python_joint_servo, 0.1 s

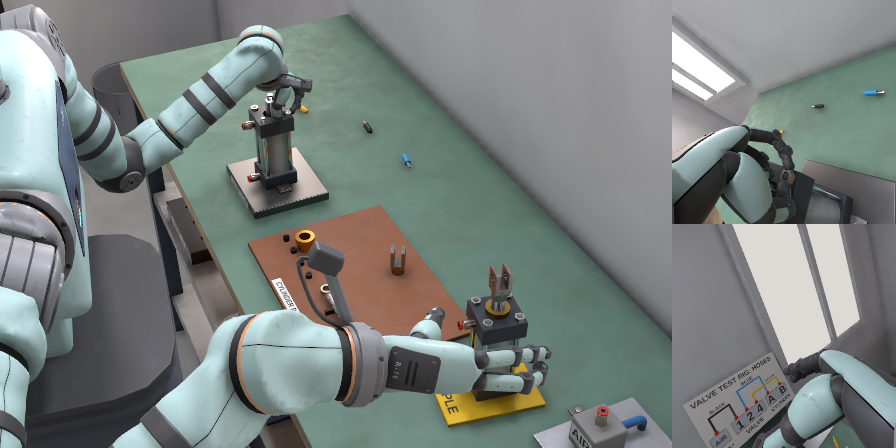R joints -26 77 43 129 70 -52 124, 410 -419 491, 72 57 -39, 63 -77 4, 81, tips 13 -10 103, 18 89 104, 3 90 105. L joints 13 19 21 103 26 -116 81, 411 496 164, 0 0 -100, -42 -91 0, 0, tips 8 -29 90, 22 -46 91, 6 -37 62. Torso joints 426. Base. Camera 161 -938 1066, 18 76 -62, 97 -25 -3
right.servo_j([-0.451, 1.348, 0.745, 2.258, 1.218, -0.906, 2.163])
right.gripper.move(0.081)
right.move_thumb(0.013, -0.010, 0.103)
right.move_index(0.018, 0.089, 0.104)
right.move_middle(0.003, 0.090, 0.105)
left.servo_j([0.223, 0.330, 0.373, 1.792, 0.448, -2.023, 1.410])
left.gripper.move(0.000)
left.move_thumb(0.008, -0.029, 0.090)
left.move_index(0.022, -0.046, 0.091)
left.move_middle(0.006, -0.037, 0.062)
torso.move(0.426)
base.move(0.000, 0.000, 0.000)

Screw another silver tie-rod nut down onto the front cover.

right.servo_j([-0.450, 1.349, 0.744, 2.258, 1.218, -0.906, 2.164])
left.servo_j([0.222, 0.331, 0.373, 1.790, 0.448, -2.020, 1.409])
left.gripper.move(0.005)
left.move_thumb(0.004, -0.027, 0.090)
left.move_index(0.025, -0.051, 0.091)
left.move_middle(0.006, -0.037, 0.061)
